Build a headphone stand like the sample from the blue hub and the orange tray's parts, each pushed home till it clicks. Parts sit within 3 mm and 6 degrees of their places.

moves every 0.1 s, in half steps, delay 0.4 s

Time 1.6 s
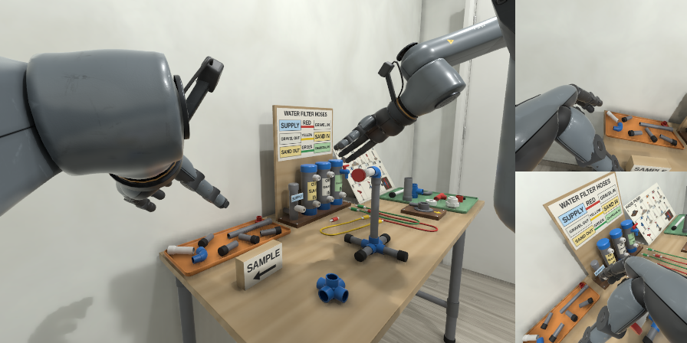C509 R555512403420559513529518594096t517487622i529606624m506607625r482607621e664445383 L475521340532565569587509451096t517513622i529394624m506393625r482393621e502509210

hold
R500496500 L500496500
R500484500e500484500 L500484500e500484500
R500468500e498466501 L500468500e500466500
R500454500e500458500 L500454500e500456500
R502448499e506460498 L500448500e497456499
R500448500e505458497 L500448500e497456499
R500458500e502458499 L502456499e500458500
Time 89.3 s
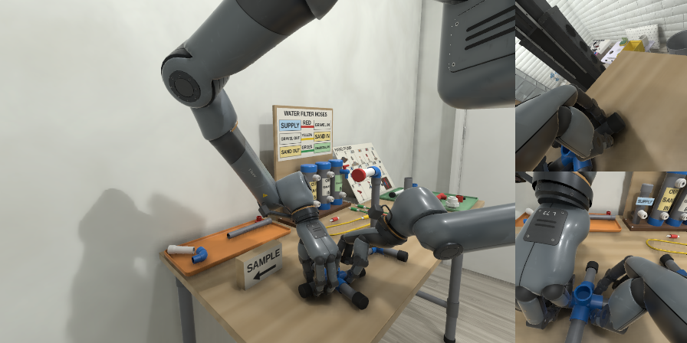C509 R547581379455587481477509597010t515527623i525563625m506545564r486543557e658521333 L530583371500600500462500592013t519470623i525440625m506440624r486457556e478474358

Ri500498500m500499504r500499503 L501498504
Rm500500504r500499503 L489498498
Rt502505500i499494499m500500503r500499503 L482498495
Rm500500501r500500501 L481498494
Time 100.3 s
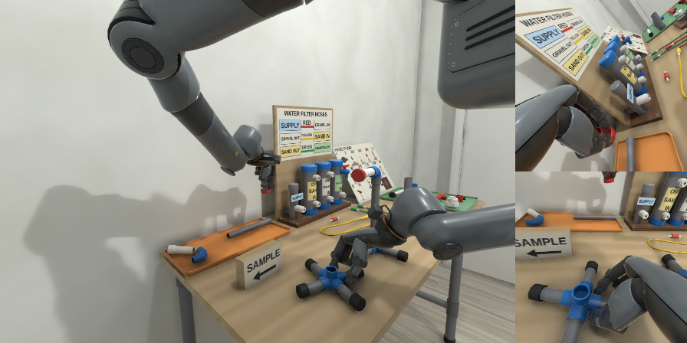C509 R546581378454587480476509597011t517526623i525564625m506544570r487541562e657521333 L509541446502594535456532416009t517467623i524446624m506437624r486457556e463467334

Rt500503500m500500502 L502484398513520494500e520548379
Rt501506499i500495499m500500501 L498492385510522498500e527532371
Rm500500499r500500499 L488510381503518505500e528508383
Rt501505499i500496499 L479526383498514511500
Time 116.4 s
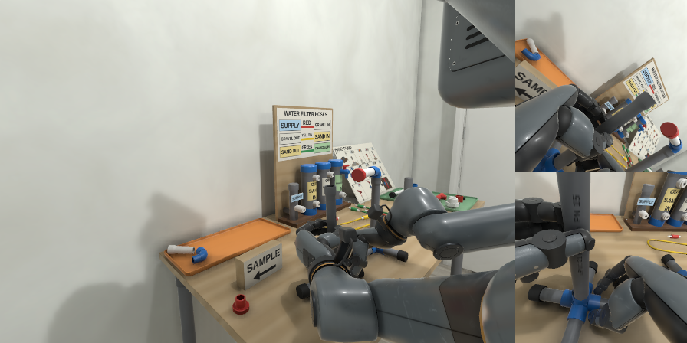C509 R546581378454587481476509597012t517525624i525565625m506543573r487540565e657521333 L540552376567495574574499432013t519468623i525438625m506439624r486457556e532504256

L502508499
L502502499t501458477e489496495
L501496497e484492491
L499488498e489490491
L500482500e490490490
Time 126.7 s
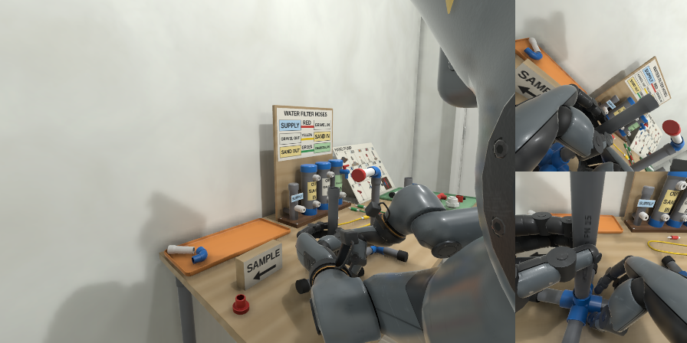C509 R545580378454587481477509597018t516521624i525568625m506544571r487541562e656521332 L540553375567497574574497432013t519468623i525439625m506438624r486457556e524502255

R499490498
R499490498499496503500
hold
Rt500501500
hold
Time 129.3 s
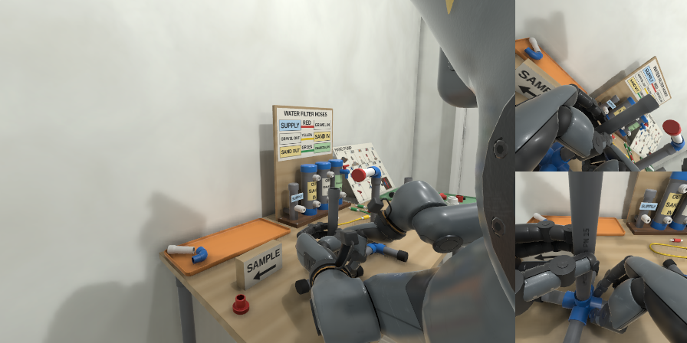C509 R545578377454586480474509596008t517528623i525560624m506544569r487541561e658521333 L540554375567497574574497432013t518468623i525439625m506438624r486457556e524502256

Rt500501500i500499500 L502512499
Rt500499500i501505500m500500506r500499505 L502506499
Ri501506500r500499505 L501502502
L501494502
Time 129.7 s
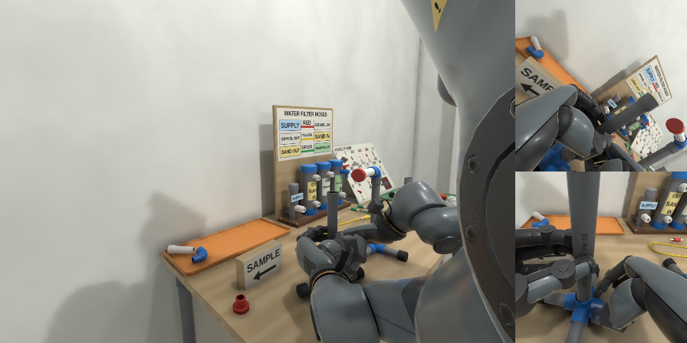C509 R545578377454586480474509596006t517529623i525560625m506544569r487541561e658521333 L540556376567496574574498432013t519468623i525439625m506438624r486457556e523504257

Ri500503500 L500484500
L500478500
R500500500i500499500 L502480499
L502488499
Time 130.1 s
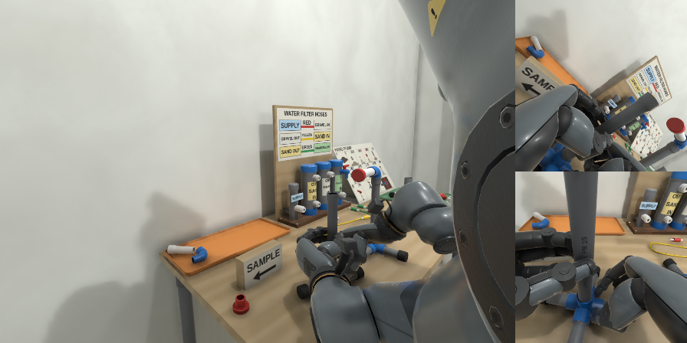C509 R545578377454586480474509596010t517528623i525566625m506544574r487540566e658521333 L540556375567496574574497432013t518468623i525439625m506438624r486457556e523503257

L500494500
Rt500501500i500498500
hold
hold
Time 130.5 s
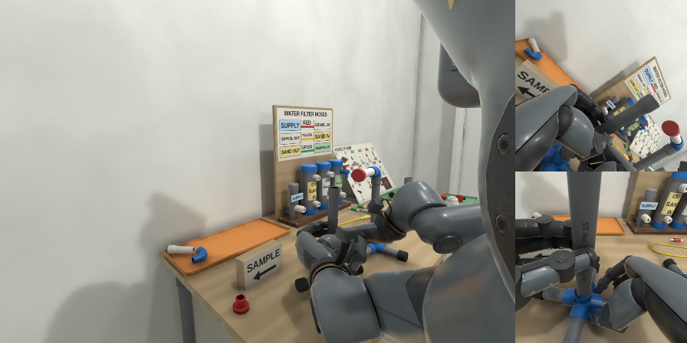C509 R545578377454586480474509596012t517527623i525566625m506544575r487540567e658521333 L540552375567497574574497432013t518468623i525439625m506438624r486457556e524502255

Rt500497500i500504500
Rt500496500
Ri500504500
Rr500501501
R499500498500500500500
Rt500501500
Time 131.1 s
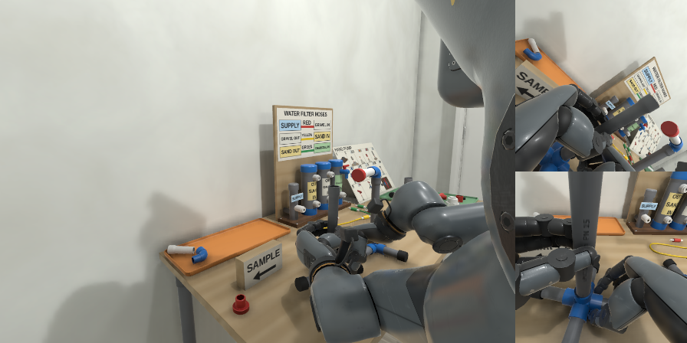C509 R545578377454586480474509596015t517524624i525568625m506544575r487540566e658521333 L540552375567497574574497432013t518468623i525439625m506438624r486457556e524502255

R500498500
R500494500
R500492500
R498492501500502500500r500500499
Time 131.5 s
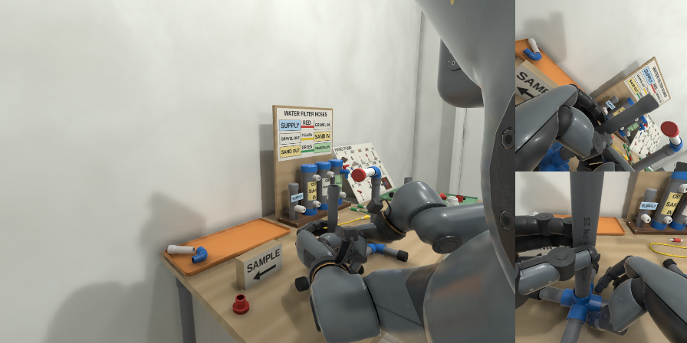C509 R545578377454587480474509596018t517522624i526570625m506544575r487541567e657521333 L540552375567497574574497432013t518468623i525439625m506438624r486457556e524501255

R498494501i500499500
R500496500
Rr500499500
hold
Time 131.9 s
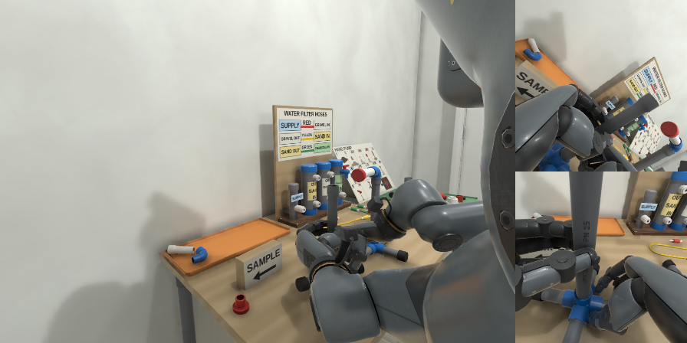C509 R545577377454587480474509596017t517523624i526570625m506544575r487541567e658521333 L540552375567497574574497432013t518468623i525439625m506438624r486457556e524501255

hold
Rt500502500i500498500
Rt501515496i499486496m500500499r500500499
Rt502525493i498477492m500500497r500500497
Rt502519494i499483494
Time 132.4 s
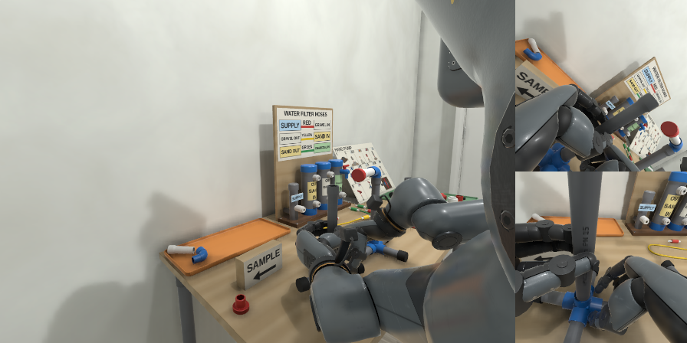C509 R545576377454587480475509596017t517523624i526569625m506544575r487540567e658521333 L540552375567497574574497432013t518468623i525439625m506438624r486457556e524501255

Rt502514497i499489497m500500497r500500497
Rm500500497r500500497
R500502500t502514496i499488496m500500497r500500497
R500506500t503515495i499487495m500500497r500500497
Rt502515496i499487496m500500497r500500497
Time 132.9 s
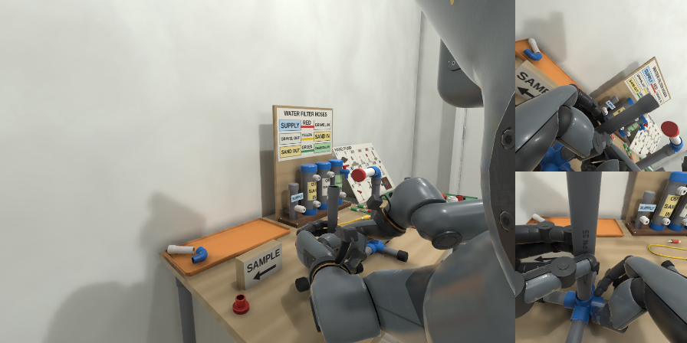C509 R545576377454587480475509596004t516531622i525561623m506544572r487540564e658521333 L540552375567497574574497432013t518468623i525439625m506438624r486457556e524502255

Rt502511497i499490497m500500497
Rt502508498i500493498m500500497r500501498
Rt502506499i500496499m500500497
Rt501504499i500498499m500501498r500501499
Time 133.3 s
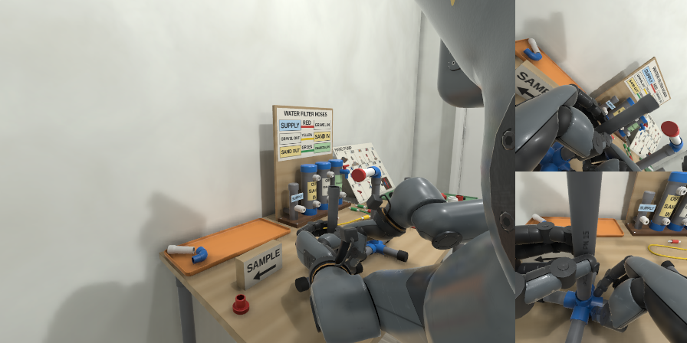C509 R545576378454586480475509596004t516531623i525561623m506544568r487540560e658521333 L540553375567497574574497433013t517468623i525439625m506438624r486457556e524502255

Rt501503499i500499500m500501500r500501500
Rt500503499i500499500m500500502r500501501
Rt500502500i500500501m500500504r500500503 L500500500
Rt500501500i500501500m500499504r500499503 L502504499
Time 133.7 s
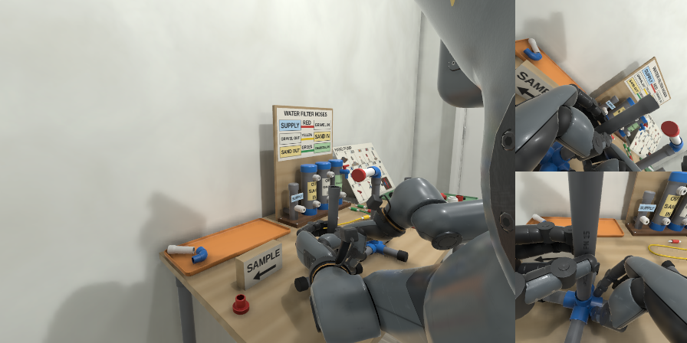C509 R545576378454586480475509596006t517530623i525561624m506544564r487541558e658521333 L540553375567497574574497433013t517468623i525439625m506438624r486457556e524502255

Rm500500504r500499503 L502510499
Rm500500503r500499503 L500516500
Rt500501500m500500503 L500516500
Rt500499500i500501500r500500502 L500512500
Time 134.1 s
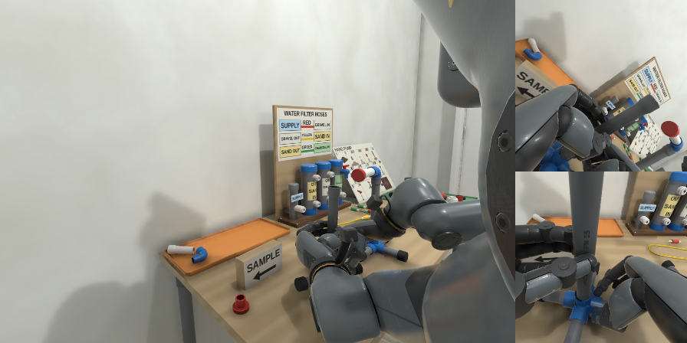C509 R545577378454586480475509596007t517529623i525562625m506544568r487541560e658521333 L540553375567497574574497432013t517468623i525439625m506438624r486457556e524502255

Ri500502501m500500504r500500504
Rt500498500i500502501 L501498497
L501490497
Rm500500501 L500480500
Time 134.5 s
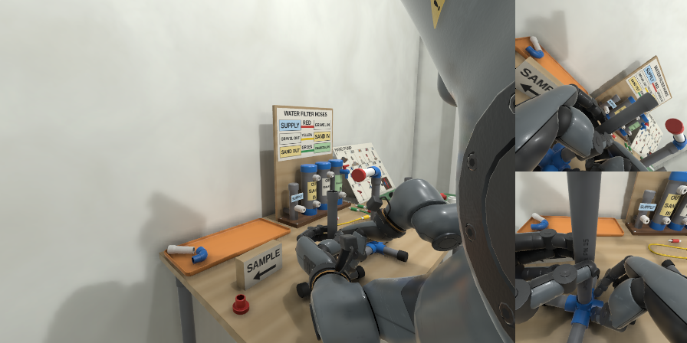C509 R545577378454587480475509596007t517530623i525563624m506544571r487540563e657521333 L540556375568496574574497432013t518468623i525439625m506438624r486457556e523503257

L500476500
L500480500
R500502500 L501486502
Rt500501500 Lt509457476i498525489m500522488
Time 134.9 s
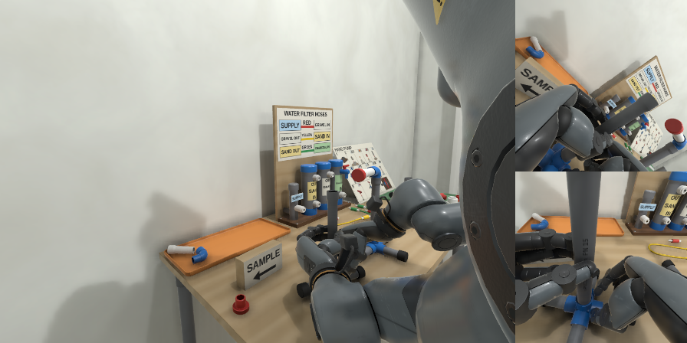C509 R545577377454587480475509596010t517528623i525565625m506544575r487540567e657521333 L540554375567497574574497432013t518468623i525439625m506438624r486457556e523502256

Rt500502500
hold
Rt500503500
R500504500i500499499 L499502498
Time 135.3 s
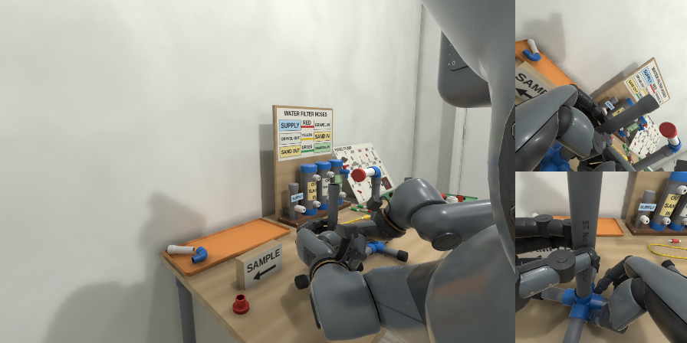C509 R545577377454587480475509596012t517526624i525566625m506544575r487540567e657521333 L540551375567497574574497432013t518468623i525439625m506438624r486457556e524501254

R500508500t500504500e502500506 L499506498
R500512500 L500512500
R500518500 L500516500
R500518500t501504499 L502520499
R500516500 L502520499
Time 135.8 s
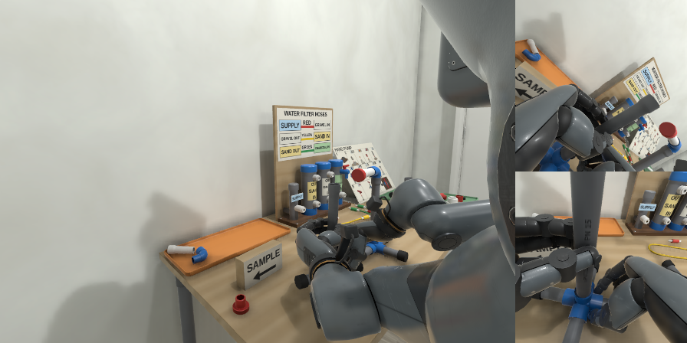C509 R545578377454587480475509596012t516526624i525565625m506544575r487540567e657521334 L540552375567497574574498432014t518468623i525439625m506438624r486457556e524501255

R500512500i500498500 L502520499
Rt501504499 L502522499
Rt501505499 L503522501
hold
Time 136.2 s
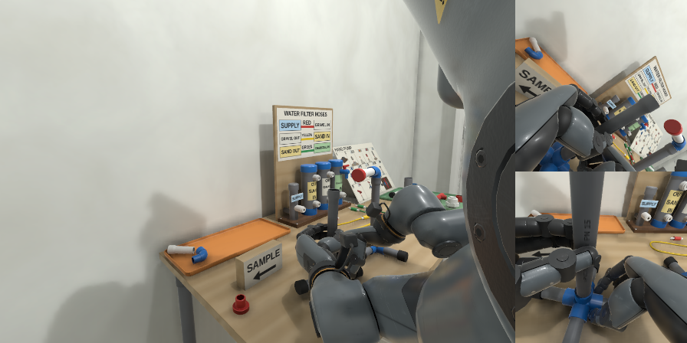C509 R545581377454587480475509596011t516527624i525566625m506544575r487540567e657521333 L540556375567496574574498432014t518468623i525439625m506438624r486457556e523504257

Lt503457476
Rt502506499 L506510501
Rt502506498i500498500 L506504501
Rr500500501 L505500504
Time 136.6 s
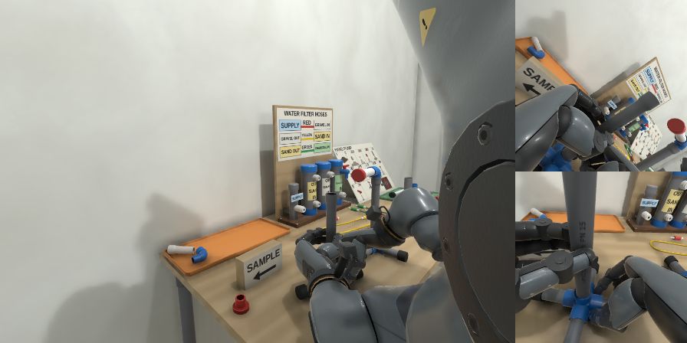C509 R545581377455587481475508596011t516527624i525565625m506544575r487540566e656521333 L539557375567495574574499433013t521468623i525439625m506438624r486457556e523505258

L505498504
hold
Rt502507499
L503502501
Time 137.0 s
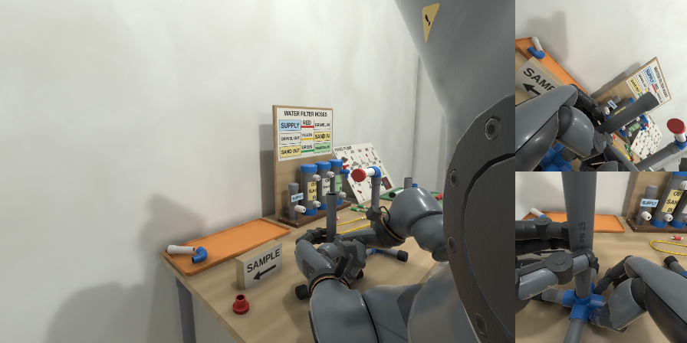C509 R545581377455587481475508596011t516526624i525565625m506544575r487540566e656521333 L539557375567496574574498433013t518468623i525439625m506438624r486457556e523504257

Rr500500502
Rt501506499i500494499r500500501
Rt501509498i499490497m500500497r500500498
Rt501515496i499485495r500500497 Lt507457475
Rt502517496i499485495m500500497
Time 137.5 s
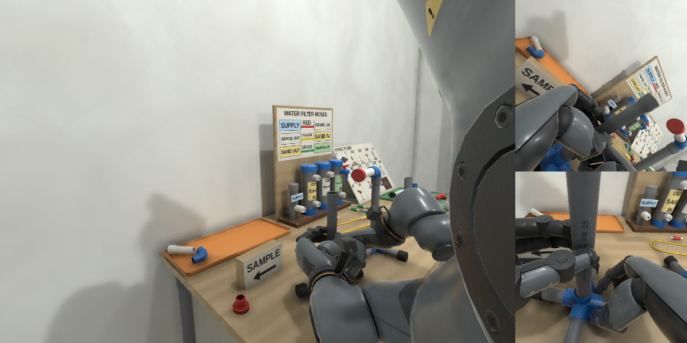C509 R545581378455587481475508596011t517527624i525565625m506544575r487540566e656521333 L539556375567496574574497432013t517468623i525439625m506438624r486457556e523504257

Rt502518495i499485495m500500497r500500497
Rm500500497r500500497
Rt502516495i499486495m500500497 L503500501
Rt502515496i499487496m500500497r500500497 L503498501
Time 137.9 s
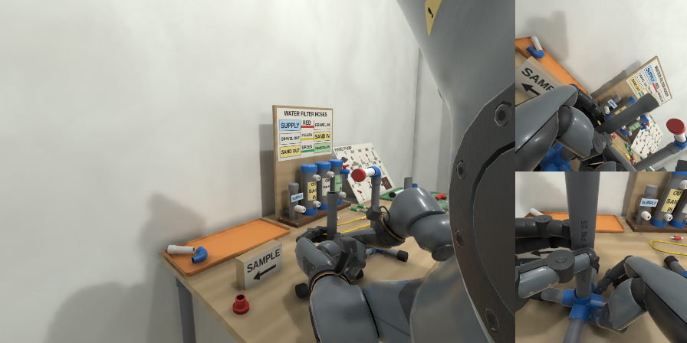C509 R545581378455587481475508596010t516527624i525563625m506544572r487541564e656521333 L539556375567496574574497433013t518468623i525439625m506438624r486457556e523503257

L503494501
Rt502516496m500500497r500500497 L503492501
L501492502
Rm500500497r500501498 Lt509457475
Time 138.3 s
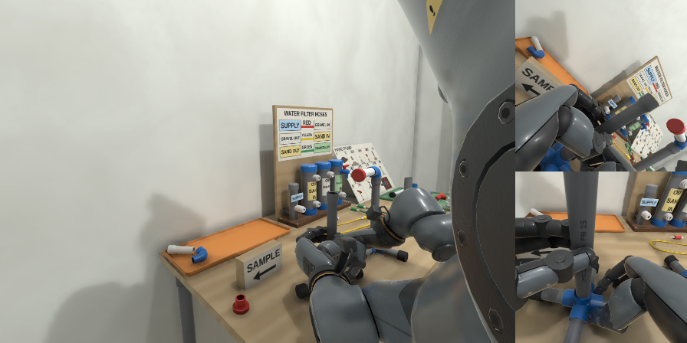C509 R545581378454587480475509596010t516527623i525563625m506544568r487541561e656521333 L539556375567496574574497433013t518468623i525439625m506438624r486457556e523503256

L500496500
Rt502514497m500501498r500501499
Ri499488496r500501499
Rt501507498i499494498 L500498500t504476491i499513495m500512495
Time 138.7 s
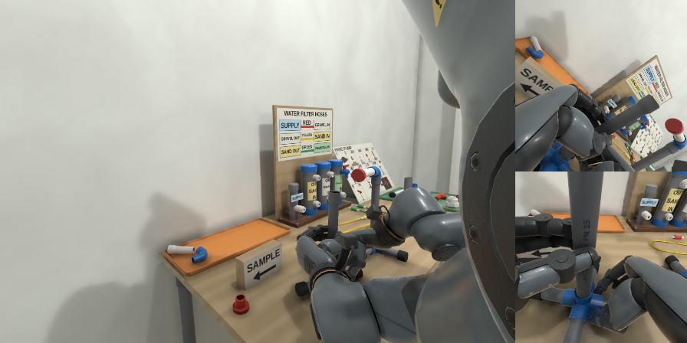C509 R544581378454586480475509596010t516527623i525563625m506544565r487541558e656521333 L540555375567497574574497432013t517468623i525439625m506438624r486457556e523503256

Rt500501500i500500501m500499501r500499500 L500500500t499500500i500501500m500501500
Rt500499500i500501500r500499501 L500502500t500501500i500499500m500499500
Rt500499500i500501500 L500504500t500501500i500498500m500498500
R504500499t500498500i500502499 L500506500t501500500i500498500m500498500
R508490502t500497500i500502500 L500506500t500501500i500497500m500498500
R513476505t500492500i501509500m500500504r500500502 L495506493t500508500i501491500m500492500r500502504
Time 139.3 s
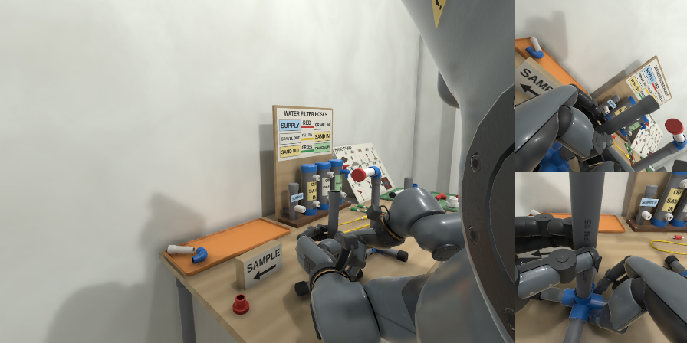C509 R545581378454586480475509596012t516526624i525565625m506544564r487542557e656521333 L540555375567496574574497432016t517471623i525438625m506437624r486457556e523503256

R518460509498500504500t501494500i501508500m500500506r500499506 L487504482t500509500i501490500m500491500r500503506
R525450507498500511500m500500506r500498506 L473502475499502503500t500507500i501493500r500502507
R525446505497502524500m500500506r500499506e551486489 L459500470502506506500r500501506
R522448500495504535500m500500505e553490471 L448498478502512513500r500500504e453482496
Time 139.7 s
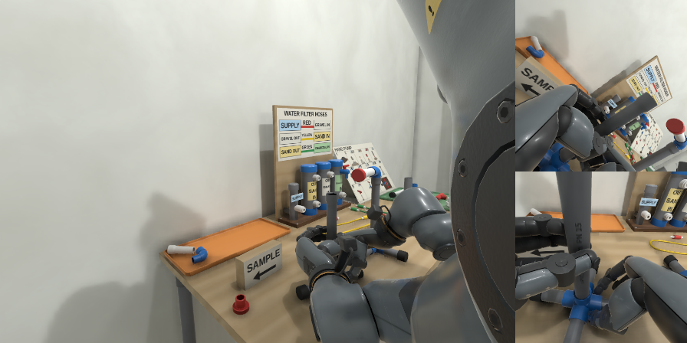C509 R546580378454587480475509596015t516523624i525567625m506544564r487541558e658521333 L540556375568496574574497432021t517472623i525435625m506434624r486457556e523503256

R518452495494506548500e546498446 L441496495502518523500r500500503e437486507
R516456491493508556500r500500501 L439492513503526532500e417488521
R515458490489508558500 L437490529503532539500e403486538
R512460489491508560500r500500501 L435492540504534544500
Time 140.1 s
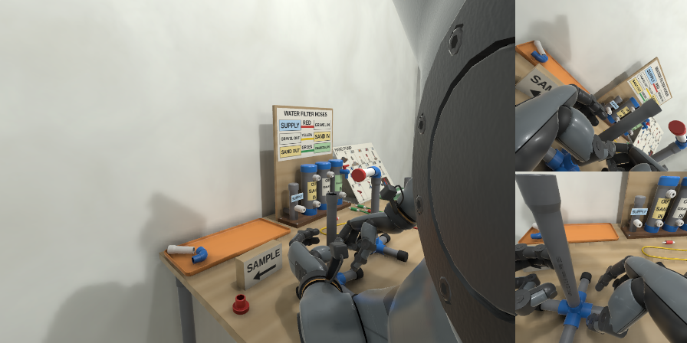C509 R551569379444580479475507596024t517518624i526574625m506543572r487540565e668518331 L533556370570498571571500430037t517480623i526426625m506426624r487460564e515500255

R512460489491508560500 L435492543505536545500
R511462488491508557500 L438492541505536545500
R509464489493508553500 L439492542505536545500
R507472493494506543500 L441494541505536545500
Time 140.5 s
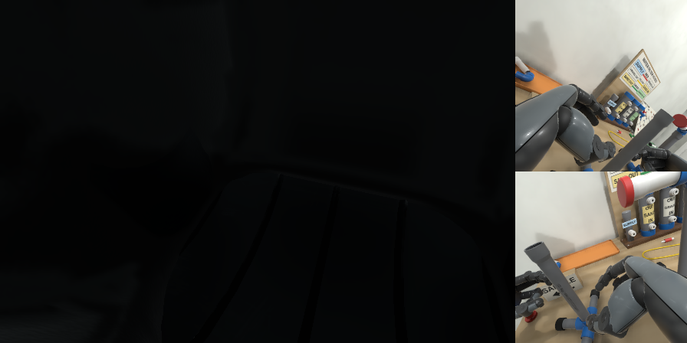C509 R553558377416550479478503597024t517518624i526574625m506544574r487540566e673519315 L520555373581517556553518417038t517480623i526426625m506426624r487460566e496496263

R504480495494504531500 L441498541503536547500
R501490497497502517500 L441500541502534545500
L444502542504534544500
R502500499499500503500 L445504540505536545500
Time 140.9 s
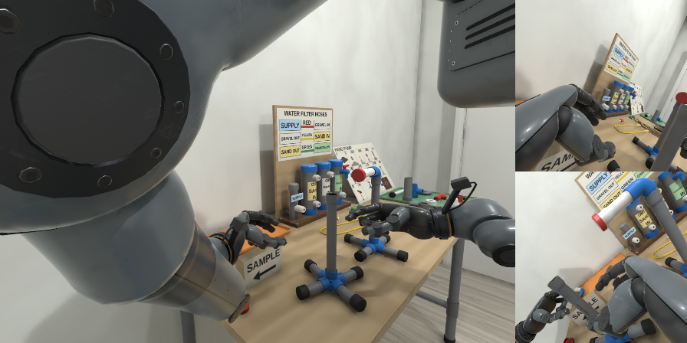C509 R555548375402511483482500598024t517518624i526574625m506544574r487540567e670521304 L507555382583544534519535408038t517480623i526426625m506426624r487460566e477490278

L444508539503536547500
L444510539503536547500
L444512539504536544500
L444514539503536547500
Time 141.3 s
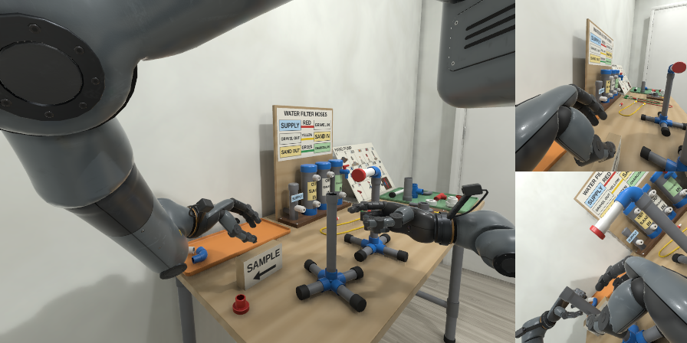C509 R555546375401500484484500599024t517518624i526574625m506544574r487540567e669521303 L494557390570569515482538410038t517480623i526426625m506426624r487460566e466482295

L446516538503534547500
L447516537505534545500
L447520537505536545500
L451520534504534544500
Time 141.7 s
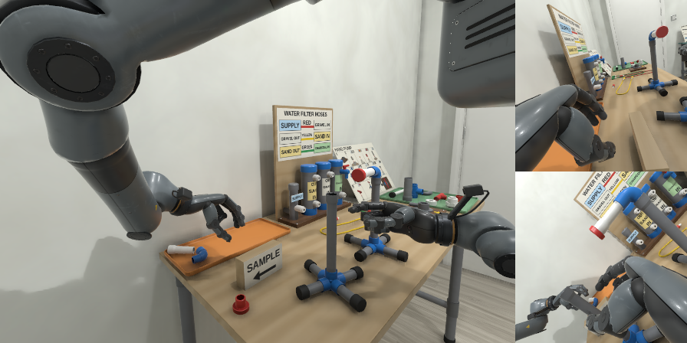C509 R555546374401500484484500599024t517518624i526574625m506544574r487540567e669521303 L480560398545589502446529421038t517480623i526426625m506426624r487460566e463478312

L454520532501530540500
L464516525501526533500
L475510517502518523500
L486506507502510513500
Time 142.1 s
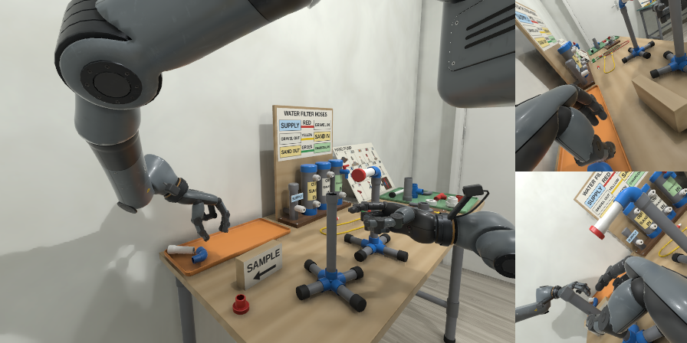C509 R555546374401500484484500599024t517518624i526574625m506544574r487540567e669521303 L467565406512599498421509440038t517480623i526426625m506426624r487460566e464477325

L495502503
hold
hold
hold
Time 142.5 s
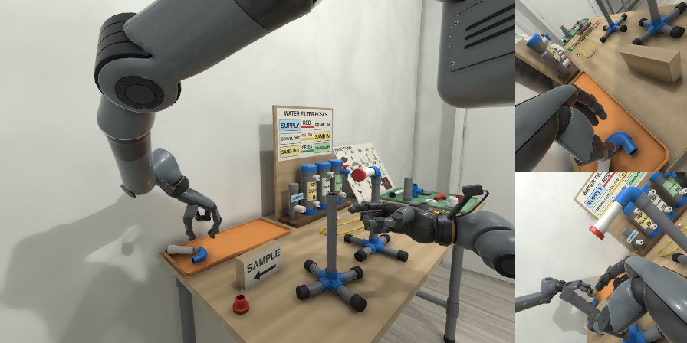C509 R555546375401500484484500599024t517518624i526574625m506544574r487540567e669521303 L460568411491600499412491454038t517480623i526426625m506426624r487460566e466477332

Ri500502500m500500501
Rt500493501i501509502m500501512r500499505
Rt500482501i502520501m500510531r500502524
Rt500474499i503526499m500539546r499528549
Rt500476497m500560536r496555549
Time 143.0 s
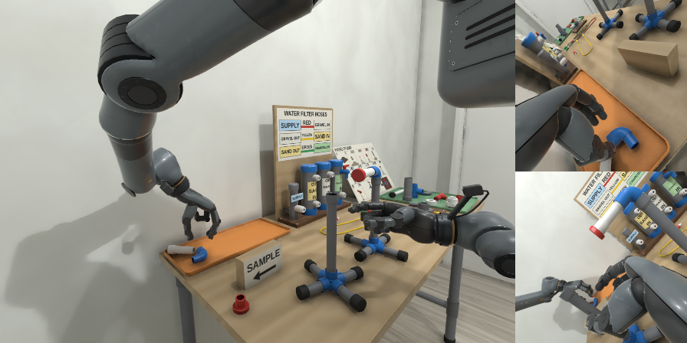C509 R555546375401500484484500599024t517518624i526575625m506544575r487540567e669521303 L459568412489599500411491455038t517480623i526426625m506426624r487460566e466478332

Ri501512497m500545518r495563528
Rm500526501r497537506
Rm500511499r498519497
hold
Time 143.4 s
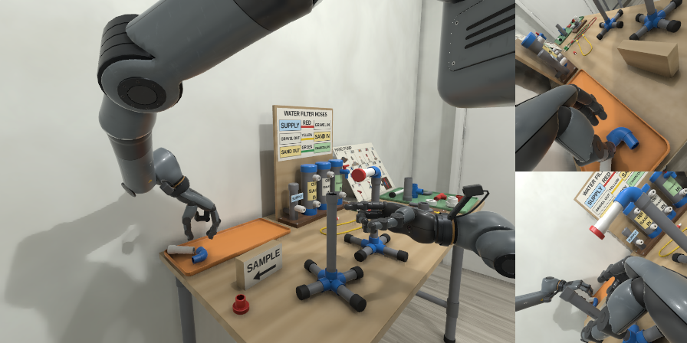C509 R555546375401500484484500599079t517494624i529601625m506577623r486563616e669521303 L459568412490599500411491455038t517480623i526426625m506426624r487460566e466478332

hold
hold
Rm500501500
hold
